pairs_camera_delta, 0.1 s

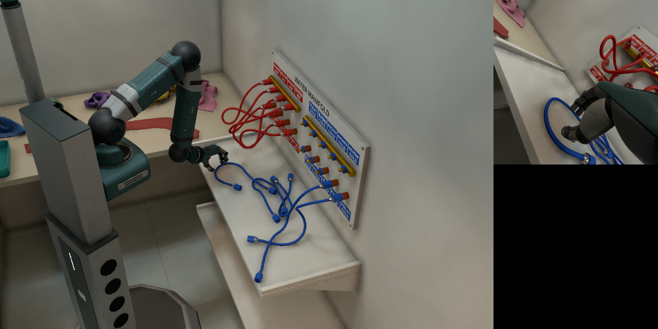R -113 5 2030, 32 64 70, 64 -69 34, 34, tips 15 22 124, 21 71 126, 4 72 125. Base. Camera 2046, 0 -81 -59

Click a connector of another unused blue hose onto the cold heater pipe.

position x=+28 y=+28 z=-37 rotation rx=-12.3 ry=+0.2 rz=-3.9 grip=+1 thumb thumb_x=-1 thumb_y=+0 thumb_z=+0 index index_x=+0 index_y=+1 index_z=+0 middle middle_x=+0 middle_y=+0 middle_z=+1 | base forward=+0 left=+0 turn_left=+0.0
